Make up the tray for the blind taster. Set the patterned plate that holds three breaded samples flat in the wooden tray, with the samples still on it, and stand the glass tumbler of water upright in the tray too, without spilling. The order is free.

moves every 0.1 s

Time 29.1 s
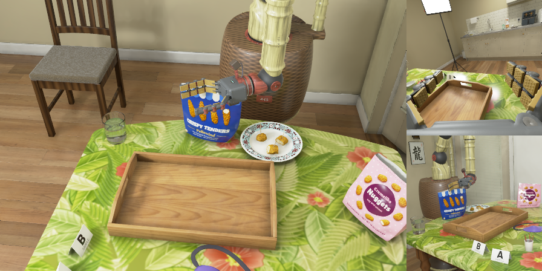C539 R484673507407507465466515593132e549564538

R500499501500500500460
R503497500499500499460
R508495499498500499460
R519490497497500498500
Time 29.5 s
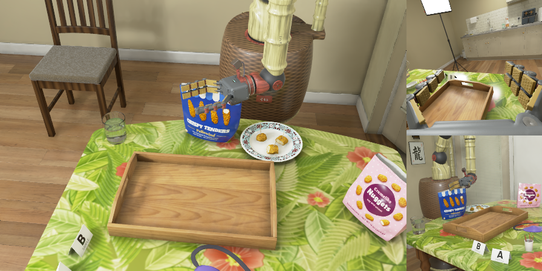C539 R485672506407507465466516593127e551564539

R532487495495501496460
R543484493492501494460
R550484493490501493460
R553486495489501492460
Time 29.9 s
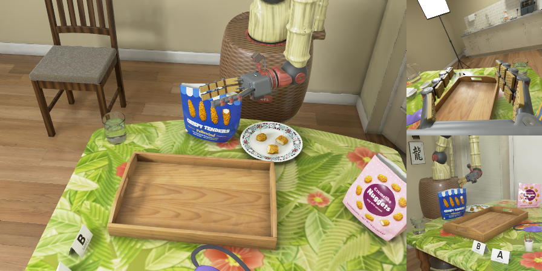C539 R504666503407511465469530590089e565557544

R554490497488502491460
R554494500487503491460
R555498502487503491460
R554503505486503491460
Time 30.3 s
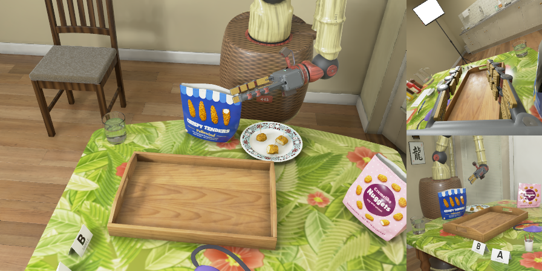C539 R527665504408517465477549584052e581552551

R553507508485503490500
R551513512484504489500
R550517515484504489500
R548521517484504490500
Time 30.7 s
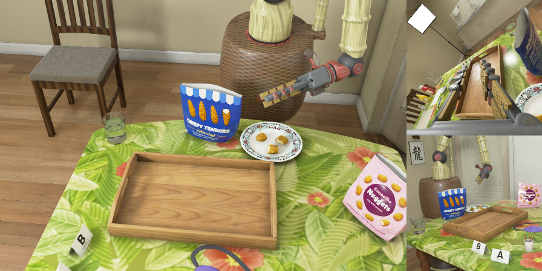C539 R546670508409522466488566574026e595554556

R545524519484504490500
R542528521484505490500
R540530522484506490500
R538533524485506490500
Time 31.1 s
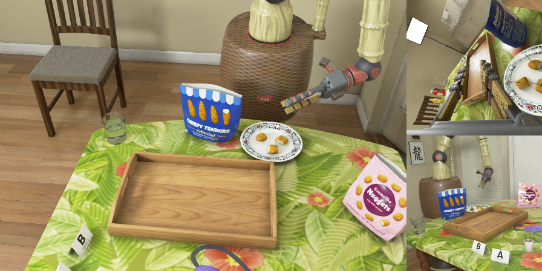C539 R567682517410527466504583555026e610562560

R536534525485505490500
R533536526485505490500
R531537527485506490500
R529539527486506490500
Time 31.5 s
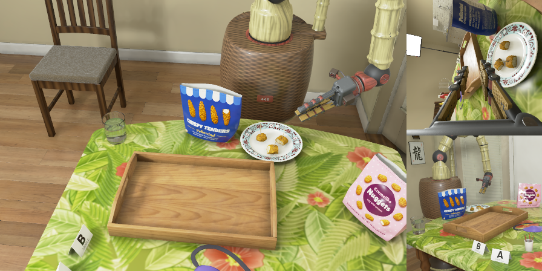C539 R581697527411532467519591536026e623572565

R527539528486506491500
R525538527487506492500
R522536525488505492500
R516529520491504493500
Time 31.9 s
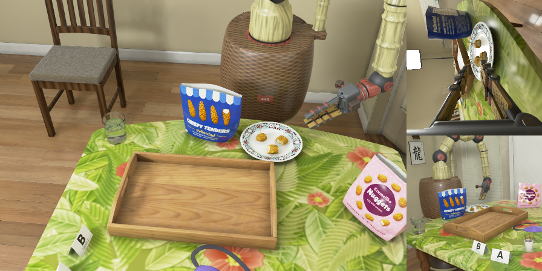C539 R590711537412535467530594519026e634585571

R510519514494503495500
R504510508496502497500
hold
hold
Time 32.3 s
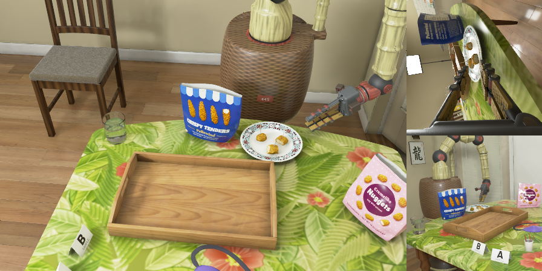C539 R593717540413536467534593512026e637590574

hold
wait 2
R500498501
R499497501
hold
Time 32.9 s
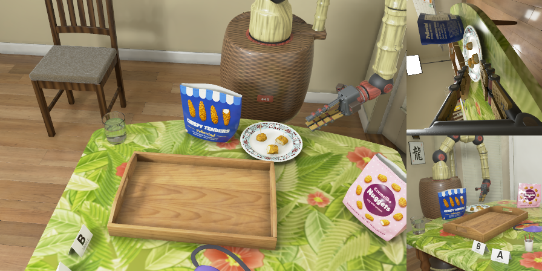C539 R593717540413537467534593513026e637589574

hold
hold
R497503501
R493508500
R488516498e503517489
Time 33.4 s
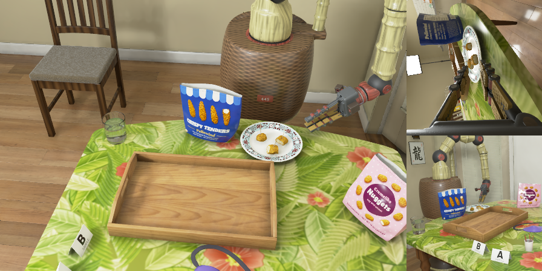C539 R592718540413537467534593513026e637591573

R485519496e502520486
R483516495
R483510496
R484503496
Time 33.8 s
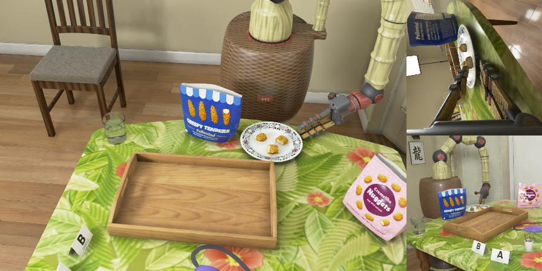C539 R586725538413536467534593512026e636597568

R484500497
R486499496
R488499497
R493499498
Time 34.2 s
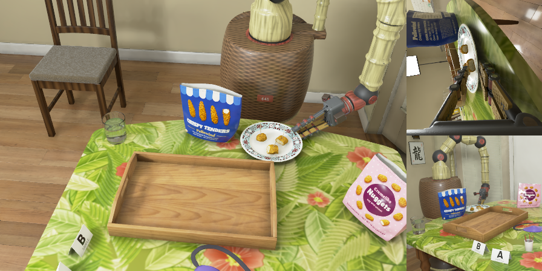C539 R580726536413537467534593513025e633597565

hold
hold
R499498501500500500474
hold
hold
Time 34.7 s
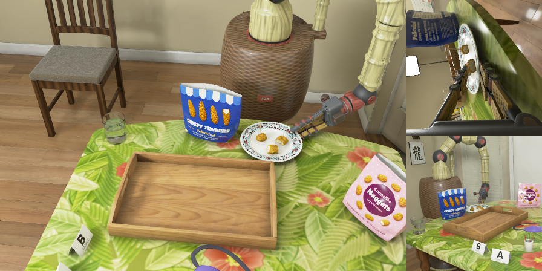C539 R580725536413536467534593513026e633596565

R499499501
hold
hold
hold
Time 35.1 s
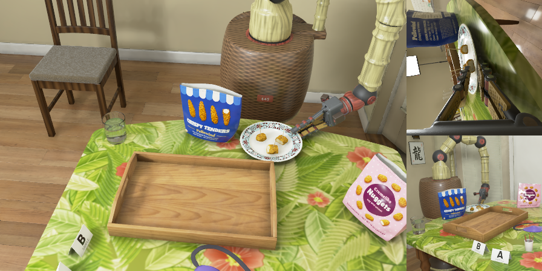C539 R580726536413537467534593513011e633597565

hold
hold
hold
hold
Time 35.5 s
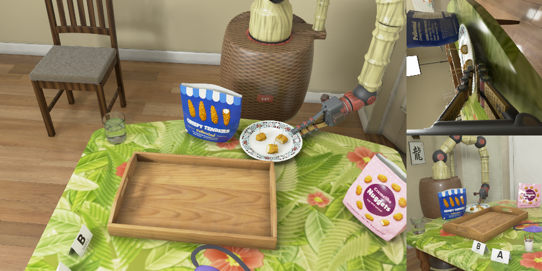C539 R580725536413536467534593512003e633597565

hold
R500498501501500499500
R500494501500500501500
R502487501499500504500
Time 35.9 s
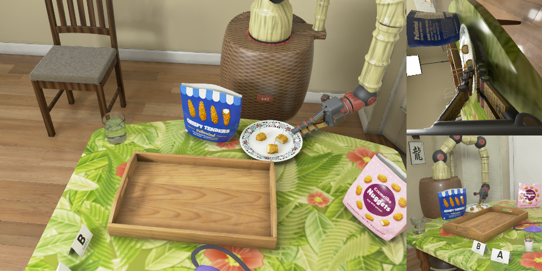C539 R580725536412535467532594513002e633597565

R504477501497500507500
R508470500496500509500
R512466500496500508500
R512469500498500506500
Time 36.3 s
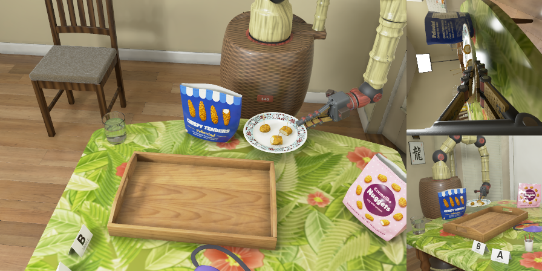C539 R583715536409525466524597509002e635594567

R509477500499500504500
R504487500499500503500
R502494500
hold
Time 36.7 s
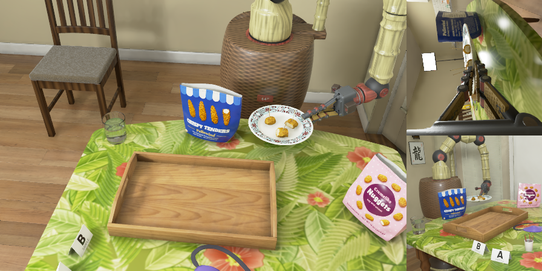C539 R586709536409522466521598508002e635591569

hold
hold
R498497496
R498495490499500501500
R496493479
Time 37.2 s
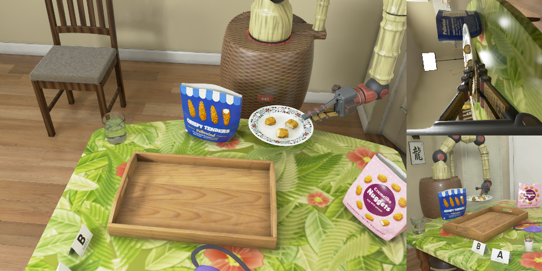C539 R586708534409522466520598508002e635590568

R494492470
R489490460500500501500
R483489453
R476490451
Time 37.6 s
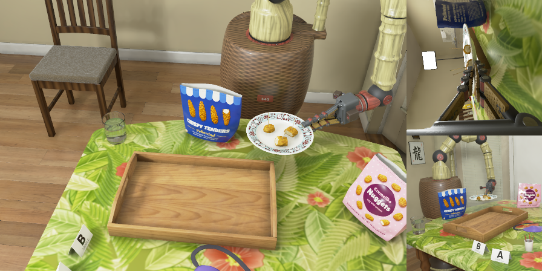C539 R582705518408522466520598508002e627589558

R471491454
R466492457
R461493460
R457494464
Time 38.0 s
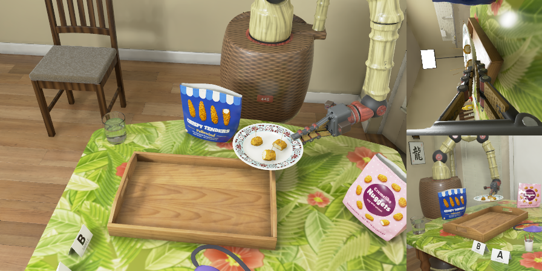C539 R568703499408521466520598508002e615588546

R454495467499500501500
R452497470
R451498473
R450499476
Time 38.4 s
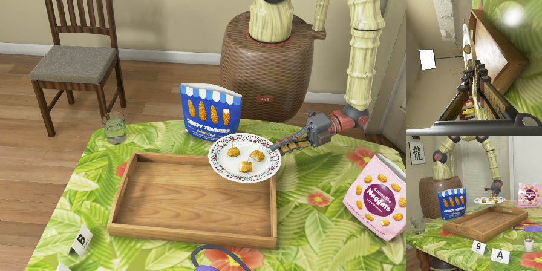C539 R549702486408521466520598507002e600588537

R448499478
R447500480
R446500482500501500500
R446501484
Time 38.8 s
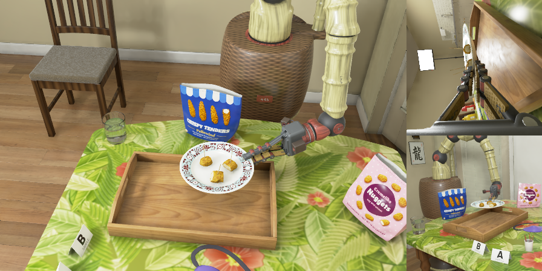C539 R528703477408521467520598507002e583588530

R445501485
R445502487
R447503489
R453506491500500500500
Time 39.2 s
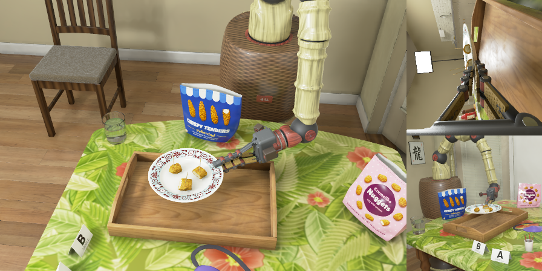C539 R508704471408522467520598507002e567590527

R462511493500500498500
R476520496501500495500
R487527499502500493500
R495527500503500493500
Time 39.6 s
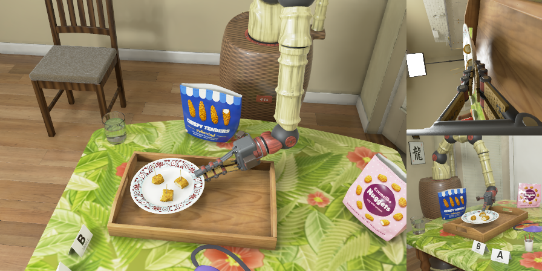C539 R494713468410528468527596509002e558594525

R498522500502500494500
R500518501501500495500
R500515501501500496500
R500512501501500497500
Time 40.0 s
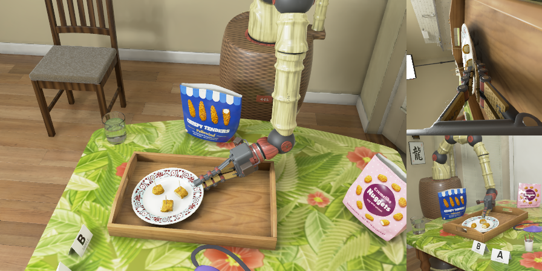C539 R494720468412535469533594512002e556598523

R499511501502500496510
R499508502
hold
hold
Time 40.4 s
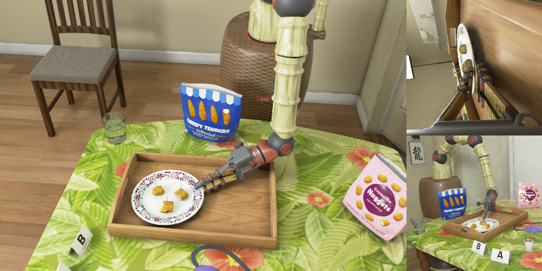C539 R494724468412536469534593512004e556600523

hold
hold
hold
R499500501500500499500
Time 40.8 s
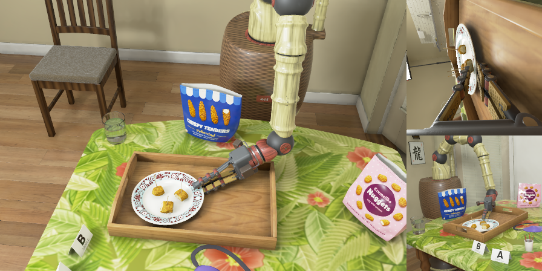C539 R494724468413538469536592513015e556599523

hold
hold
hold
R504497503
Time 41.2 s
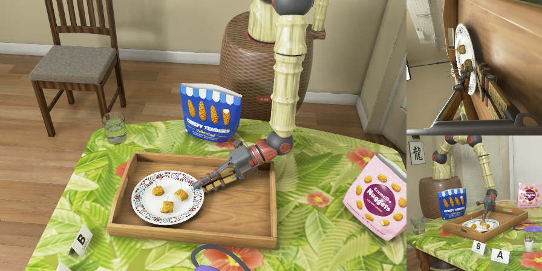C539 R494724468413539469536592513015e555598523

R510494505
R516490507500500499500
R517484507501500498500
R510471504502500496500
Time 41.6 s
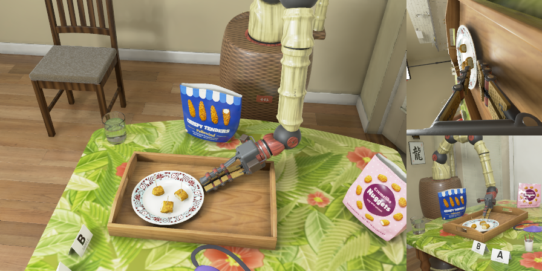C539 R501720470414541469538591514016e559594525

R501460504504499495540
R490450505508498495540
R483448510512496496540
R478450513515494498540
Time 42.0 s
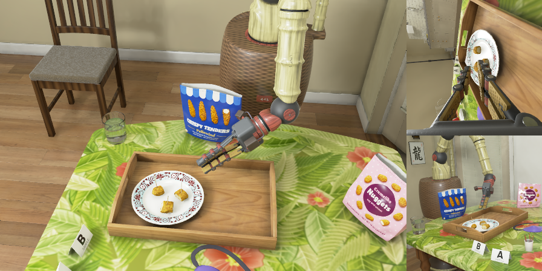C539 R497701473418550471543586527017e556573533

R475455517517493499540
R473462519518492500540
R472468521518492500540
R472475524518491500540
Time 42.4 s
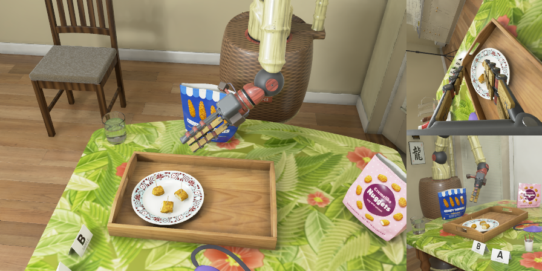C539 R486686481421556475538576553048e548556544

R471478525517491500540
R471484528517491500540
R470488529517490500540
R471493530517490499540
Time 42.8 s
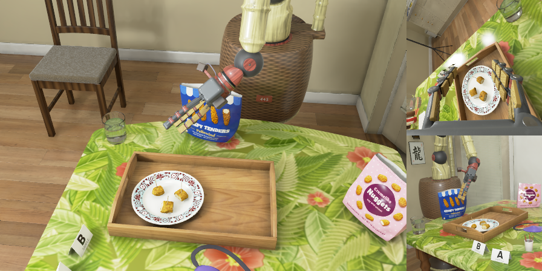C539 R474681492425562478528560575084e540546554

R470496531516490499536
R470501533516489499500
R470504534516488499500
R470507535515489499500
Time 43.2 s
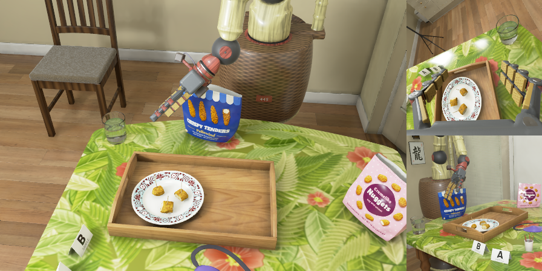C539 R461682505429568481516541590116e532542561

R470510537515489499500
R470514537515488499500
R470517538515487498500
R469520539515487498500
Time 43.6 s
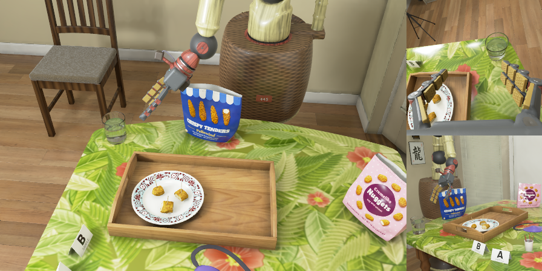C539 R450688518433573484502523597115e521543566

R469520540514488498500
R472521538513489499500
R476519534511490499500
R483515525508492499500
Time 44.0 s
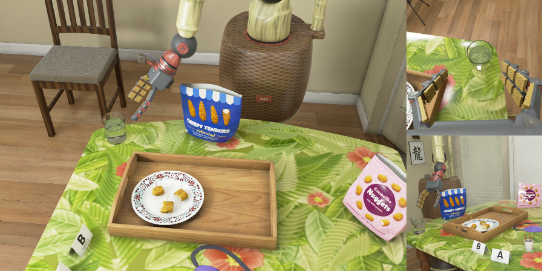C539 R436698534438577487484503599115e509547570

R489508515505495499500
R496503508
hold
R502499501500500501500
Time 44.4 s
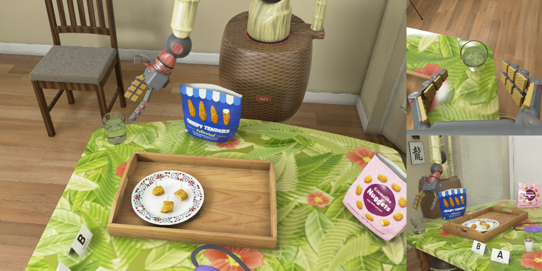C539 R434699537439578488481500598115e505549572

hold
hold
hold
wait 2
R502497501
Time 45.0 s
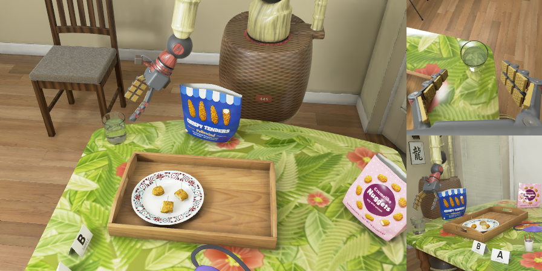C539 R434700537438578488480500598116e505549571

hold
hold
hold
R497503500
R492508499
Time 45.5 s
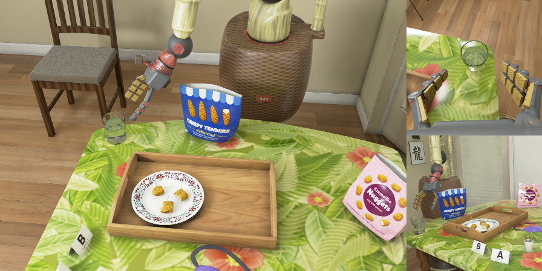C539 R434700536438578488480500598116e505549571

R485516499
R478522498
R477525498
R479524497
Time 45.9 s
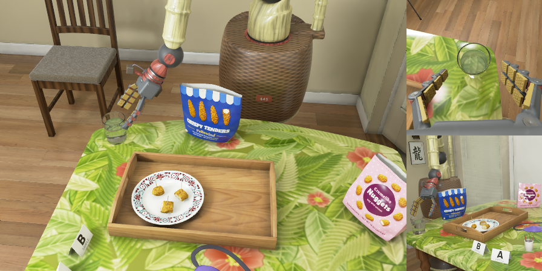C539 R427707536438578488480500598115e497558569

R482522497
R483521498
R486516499
R491511499
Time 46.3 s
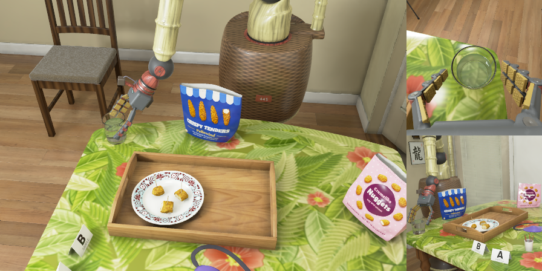C539 R418718534438578488480500598115e491567566

R496504500
hold
hold
R501498501500500500460
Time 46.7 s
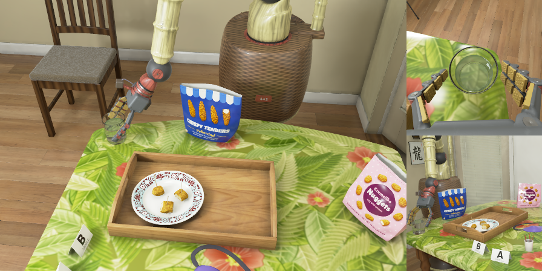C539 R417720534438578488480500598116e490569566

R501498501500500500460
R501498501500500500460
hold
R501498501500500500460
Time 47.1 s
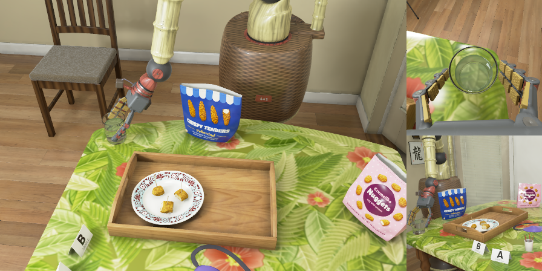C539 R417720534438578488480500598104e490569566

R501498500500500500460
R501498500500500500460
R501498501500500500468
hold
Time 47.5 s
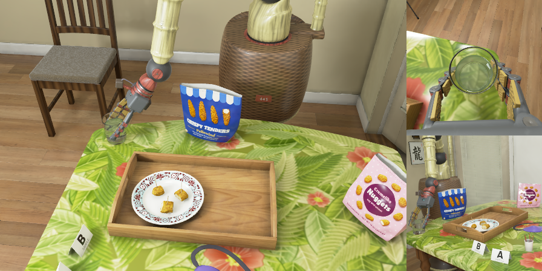C539 R417719533438578488480500598075e490569566

hold
hold
R501498501500500500500
hold
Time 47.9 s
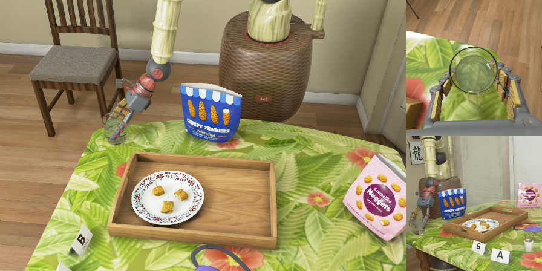C539 R417719534438578488480500598075e490569566

R501494501
R501488501
R500477500
R501469500
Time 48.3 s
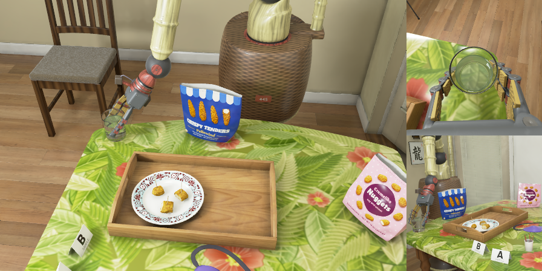C539 R417715533439578488480500598075e491565567

R501464501
R501465501
R500472501
R500482501
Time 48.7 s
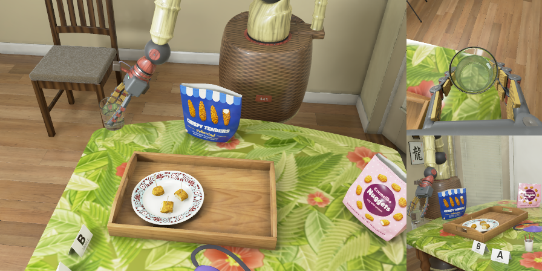C539 R417703534439578488480500598075e496556571

R501491501
hold
hold
R505496498
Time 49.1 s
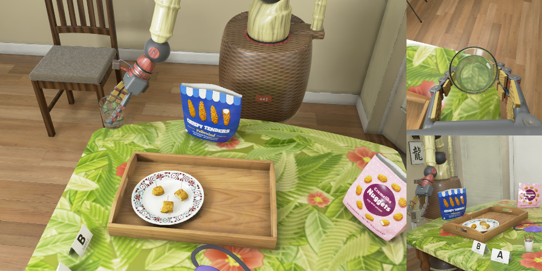C539 R417702534439578488480500598075e496555571

R510495495500499500500
R518494490500497500500
R526493484500495501500
R536492478500494501500
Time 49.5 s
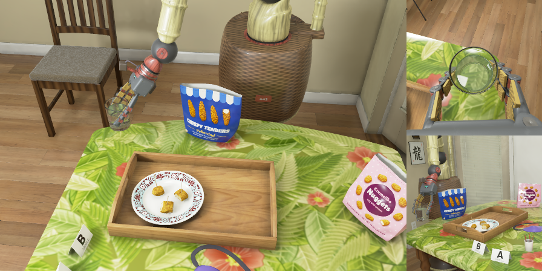C539 R423701529439578486477500597075e500553570

R544491474500493500500
R547490471499492500500
R548491470500492499500
R548492470500492499500
